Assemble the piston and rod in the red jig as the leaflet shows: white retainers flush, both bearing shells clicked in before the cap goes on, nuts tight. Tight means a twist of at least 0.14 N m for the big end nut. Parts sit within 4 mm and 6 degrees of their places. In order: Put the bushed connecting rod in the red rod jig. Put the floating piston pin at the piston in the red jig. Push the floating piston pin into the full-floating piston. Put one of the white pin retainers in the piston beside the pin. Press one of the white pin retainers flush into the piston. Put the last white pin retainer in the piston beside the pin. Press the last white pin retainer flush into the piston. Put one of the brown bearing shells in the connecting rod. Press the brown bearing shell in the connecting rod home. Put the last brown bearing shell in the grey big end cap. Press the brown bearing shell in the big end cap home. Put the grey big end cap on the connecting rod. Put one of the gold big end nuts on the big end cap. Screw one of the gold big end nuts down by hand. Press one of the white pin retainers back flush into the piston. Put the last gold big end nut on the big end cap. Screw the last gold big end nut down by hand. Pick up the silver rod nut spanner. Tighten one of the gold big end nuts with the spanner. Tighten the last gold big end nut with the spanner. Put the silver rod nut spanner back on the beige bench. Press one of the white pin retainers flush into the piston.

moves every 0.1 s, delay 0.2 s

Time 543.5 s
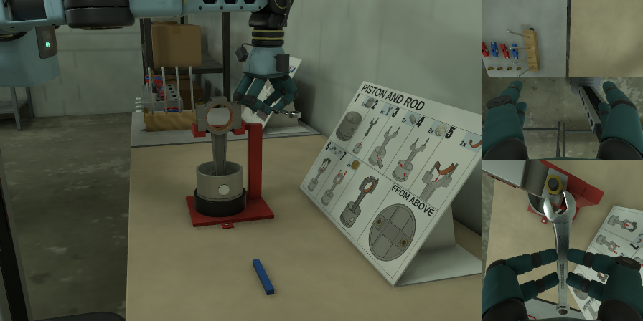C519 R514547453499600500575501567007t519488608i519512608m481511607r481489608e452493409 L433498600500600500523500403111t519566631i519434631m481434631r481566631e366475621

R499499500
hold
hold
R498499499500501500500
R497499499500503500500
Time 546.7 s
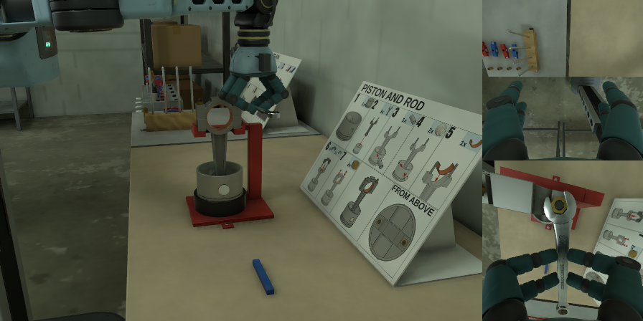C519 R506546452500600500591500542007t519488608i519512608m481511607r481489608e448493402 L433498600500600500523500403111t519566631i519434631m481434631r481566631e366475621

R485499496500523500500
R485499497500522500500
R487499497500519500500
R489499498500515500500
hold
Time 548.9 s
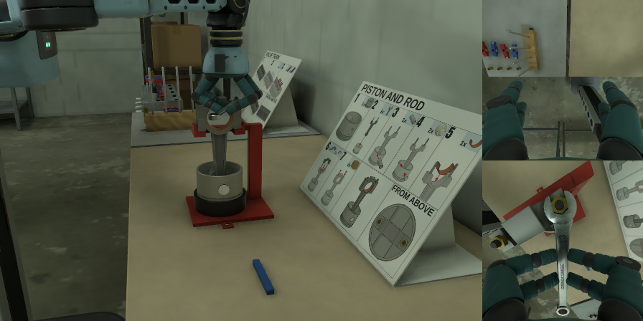C519 R493547451500600500596500472007t519488608i519512608m481511607r481489608e442493394 L433498600500600500523500403111t519566631i519434631m481434631r481566631e366475621

hold
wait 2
R501499498500497500500
R503499496500493500500
R503499493
R502499490
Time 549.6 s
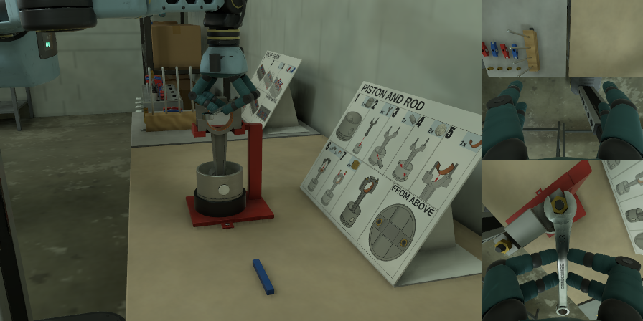C519 R493546451500600500595500468007t519488608i519512608m481511607r481489608e442493394 L433498600500600500523500403111t519566631i519434631m481434631r481566631e367475621

R500500488
R501500488500497499500
R508500491500487499500
R518499494500475500500
R525499499500465500500e514497515
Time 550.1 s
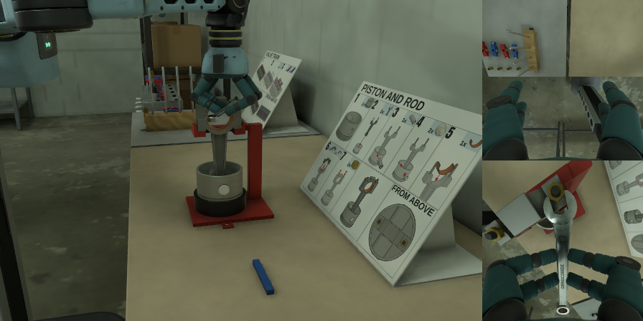C519 R494546447500600500597500475007t519488607i519512608m481511607r481489608e440493393 L432498600500600500523500403111t519566631i519434631m481434631r481566631e367475621

R529499503500460500500
R530499507500457500500
R530499510500456499500
R529499513500456499500
R528499515500457499500
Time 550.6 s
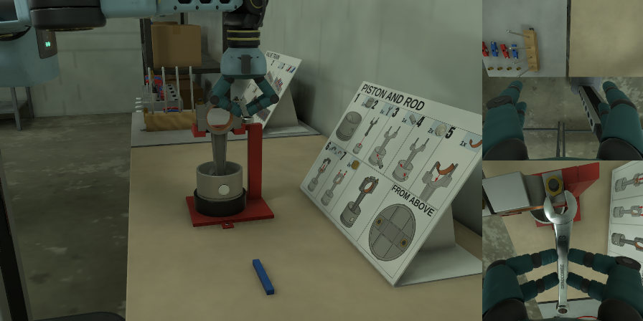C519 R503547447500600500599500516007t519488607i519512608m481511607r481489608e445493398 L433498600500600500523500403111t519566631i519434631m481434631r481566631e366475621

R523499515500463499500
R517499514500470499500
R510499510500481499500
Rt500510494r500516486
hold
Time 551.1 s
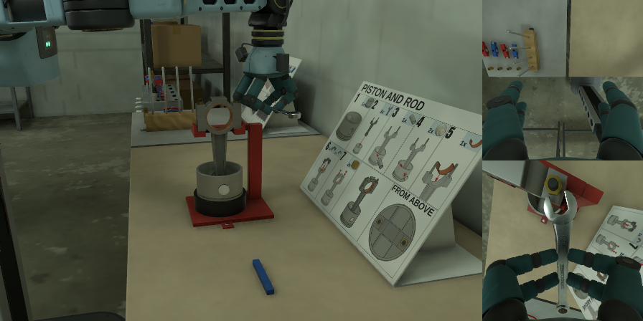C519 R514547453500600500575500566007t519488607i519512608m481511607r481489608e452493409 L433498600500600500523500403111t519566631i519434631m481434631r481566631e366475621

hold
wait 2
R499500499
R498500498500501500500
R497500498
R496499498500502500500
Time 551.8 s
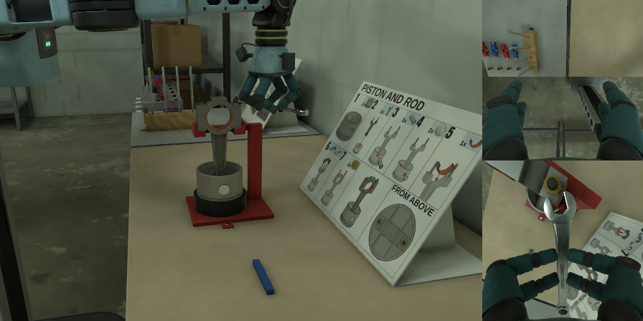C519 R515546454500600500571500570008t519488608i519512608m481511607r481489608e452493409 L433498600500600500523500403111t519566631i519434631m481434631r481566631e366475621

R496499499
R495499501
R494499502e499497499
R493499503e499496499
R493499503
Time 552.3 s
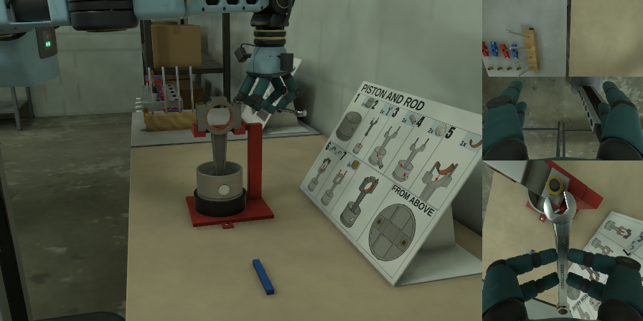C519 R514547454500600500572500569007t519488608i519512608m481511607r481489608e452493408 L433498600500600500523500403111t519566631i519434631m481434631r481566631e366475621

R493500503
R494499503
R495499502
R496499501
hold
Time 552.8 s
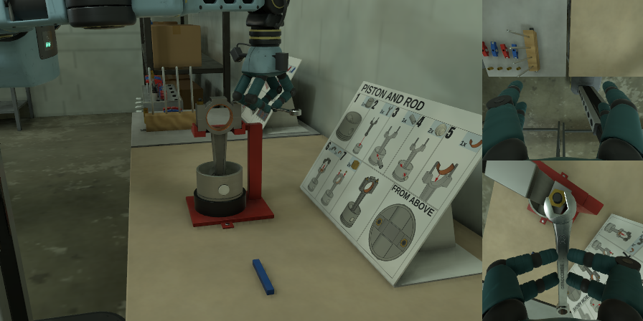C519 R512547455500600500572500569007t519488608i519512608m481511607r481489608e451493408 L433498600500600500523500403111t519566631i519434631m481434631r481566631e366476621

hold
hold
R497499498501503500500
R495500497501507500500
R492500494500513500500
R490499492500517500500
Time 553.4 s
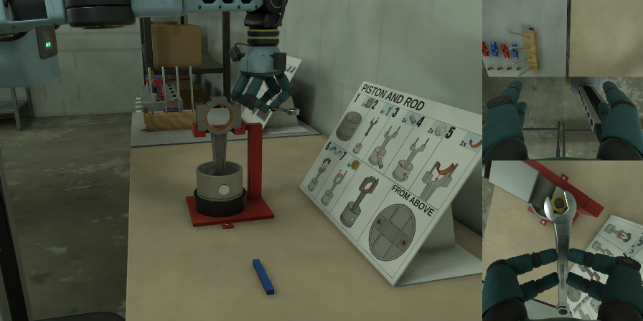C519 R511546456500600500573500569007t519488608i519512608m481511607r481489608e451493407 L433498600500600500523500403111t519566631i519434631m481434631r481566631e366476621

R488499492500520500500
R487499492500522500500
R486499492500522500500
R486499493500523500500
R485499494500523500500
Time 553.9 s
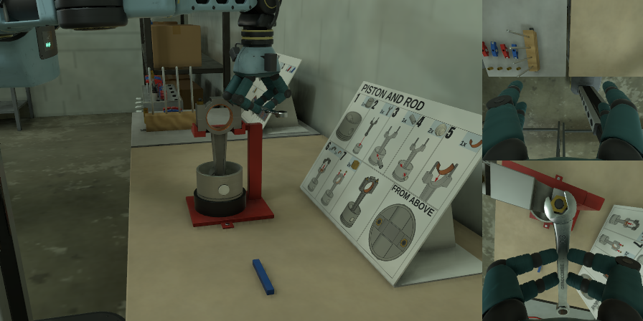C519 R508547453500600500586500551007t519488608i519512608m481511607r481489608e449493403 L433498600500600500523500403111t519566631i519434631m481434631r481566631e366476621

R485499495500523500500
R485499496500522500500
R485500496500522501500
R487500497500519501500
R489500498500515501500
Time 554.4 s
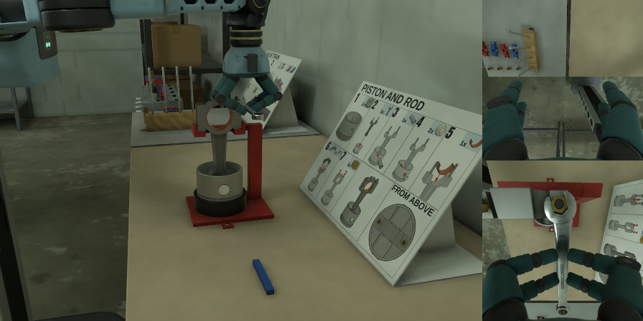C519 R502546451501600500598499520007t519488608i519512608m481511607r481489608e445493398 L433498600500600500523500403111t519566631i519434631m481434631r481566631e366476621

R493499499500509500500
R496499499500505500500e499497499
Re500497500
hold
hold
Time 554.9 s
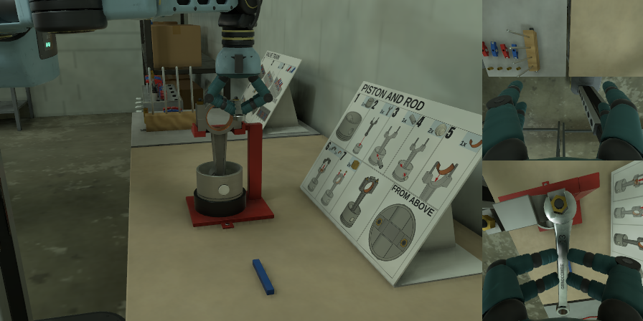C519 R499547450500600500600500504007t519488608i519512608m481511607r481489608e444494397 L433498600500600500523500403111t519566631i519434631m481434631r481566631e366475621

hold
hold
R496499500500503500500
R494499500500507500500
R491499500500513499500
R488499500500517499500
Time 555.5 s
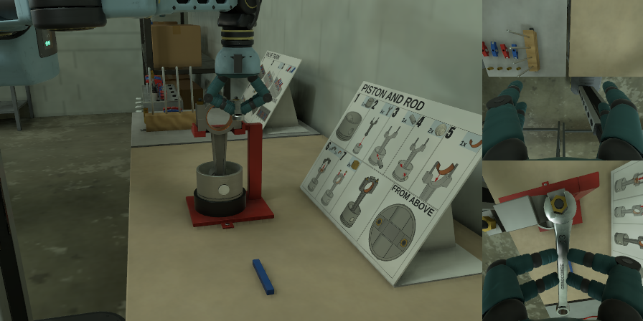C519 R499547450500600500600500502007t519488608i519512608m481511607r481489608e444493397 L433498600500600500523500403111t519566631i519434631m481434631r481566631e366475621

R486499501500520500500
R486500501500521500500
R488500502500518500500
R490500502500514500500
R493499501500509500500
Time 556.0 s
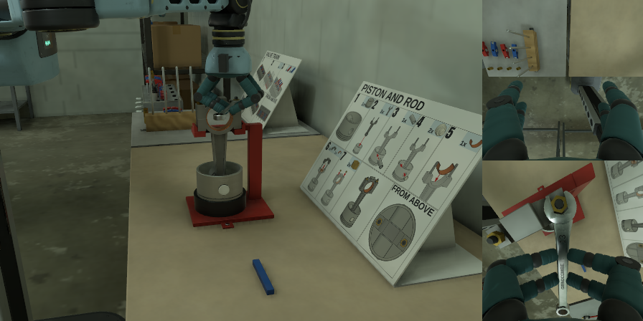C519 R495546451500600500598500479007t519488608i519512608m481511607r481489608e442493395 L433498600500600500523500403111t519566631i519434631m481434631r481566631e366475621

hold
hold
hold
hold
R501500498500496500500
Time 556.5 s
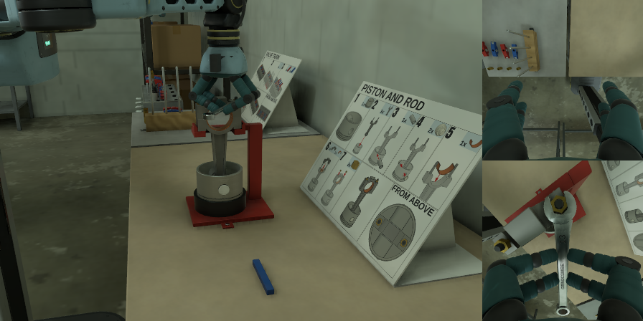C519 R493546451500600500595500469007t519488608i519512608m481511607r481489608e441493394 L433498600500600500523500403111t519566631i519434631m481434631r481566631e366475621

R503500497500493500500
R503500493500493500500
R502499490
R500499488
R501499488500497500500
R508500490500487500500
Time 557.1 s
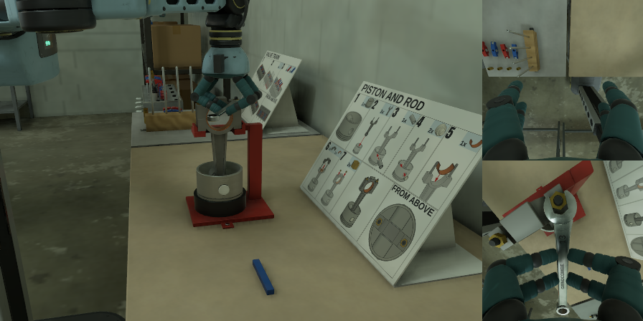C519 R494547450500600500597500475007t519488608i519512608m481511607r481489608e441493394 L433498600500600500523500403111t519566631i519434631m481434631r481566631e366475621

R518500494500475500500e507497508
R525499499500465500500
R530499503500460499500
R531499507500458499500
R530499510500457499500t500510492m500485487
